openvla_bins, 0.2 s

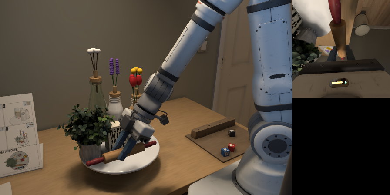R -80 163 686, -52 85 12, 54 44 -72, 28. Base. Camera 591, 0 -93 -37

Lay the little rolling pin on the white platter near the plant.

123 134 165 128 133 125 46 128 128 128
